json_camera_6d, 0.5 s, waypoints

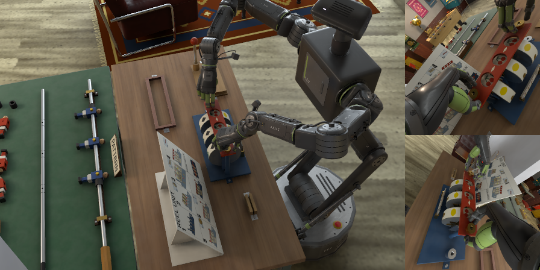R 39 -143 1881, 5 63 77, -16 77 -62, 36, tips 15 21 124, 23 72 125, 6 72 125, -10 40 66, -22 39 59. L 94 46 1721, 4 63 78, 97 17 -19, 36, tips 15 -21 125, 24 -72 126, 6 -72 125, -10 -40 66, -21 -39 59. Base. Camera 2392, -4 -63 -77
{"right": {"position": [0.039, -0.143, 1.881], "rotation": [0.987, 0.090, -0.135, -0.155, 0.771, -0.618], "gripper": 0.036, "thumb": [0.015, 0.021, 0.124], "index": [0.023, 0.072, 0.125], "middle": [0.006, 0.072, 0.125], "ring": [-0.010, 0.040, 0.066], "little": [-0.022, 0.039, 0.059]}, "left": {"position": [0.094, 0.046, 1.721], "rotation": [0.248, -0.760, 0.601, 0.968, 0.168, -0.187], "gripper": 0.036, "thumb": [0.015, -0.021, 0.125], "index": [0.024, -0.072, 0.126], "middle": [0.006, -0.072, 0.125], "ring": [-0.010, -0.040, 0.066], "little": [-0.021, -0.039, 0.059]}, "base": [0.000, 0.000, 0.000]}

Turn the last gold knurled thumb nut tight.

{"right": {"position": [0.038, -0.142, 1.880], "rotation": [0.726, -0.552, 0.410, 0.687, 0.544, -0.483], "gripper": 0.036, "thumb": [0.015, 0.021, 0.124], "index": [0.023, 0.072, 0.125], "middle": [0.006, 0.072, 0.125], "ring": [-0.010, 0.040, 0.065], "little": [-0.021, 0.039, 0.059]}, "left": {"position": [0.092, 0.046, 1.721], "rotation": [-0.587, -0.618, 0.523, 0.809, -0.475, 0.345], "gripper": 0.036, "thumb": [0.015, -0.021, 0.125], "index": [0.024, -0.072, 0.126], "middle": [0.006, -0.072, 0.125], "ring": [-0.010, -0.040, 0.066], "little": [-0.021, -0.039, 0.059]}, "base": [0.000, 0.000, 0.000]}
